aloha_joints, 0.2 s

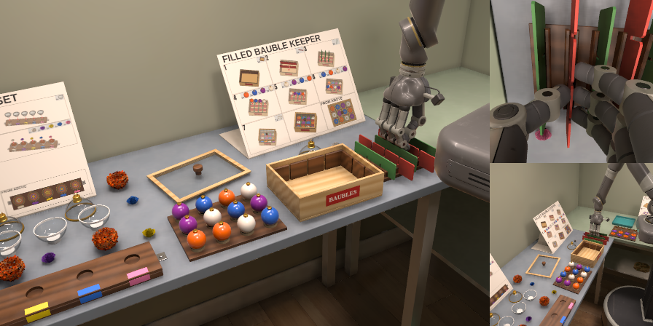R joints 25 38 -4 122 9 26 -128, 451 -189 859, 1 7 -100, 20 98 7, 0, tips 0 -12 176, 30 10 178, 0 10 178, -30 10 178. Torso joints 822. Base. Camera -213 811 1455, 70 -51 -49, -62 -78 -7
[0.435, 0.658, -0.063, 2.134, 0.166, 0.446, -2.227, 0.00, 0.000, -0.012, 0.176, 0.030, 0.010, 0.178, 0.000, 0.010, 0.178, -0.030, 0.010, 0.178, 0.822, 0.000, 0.000, 0.000]

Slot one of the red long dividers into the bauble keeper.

[0.435, 0.656, -0.063, 2.135, 0.164, 0.447, -2.226, 0.00, 0.000, -0.002, 0.171, 0.030, 0.005, 0.176, 0.000, 0.005, 0.176, -0.030, 0.005, 0.176, 0.822, 0.000, 0.000, 0.000]
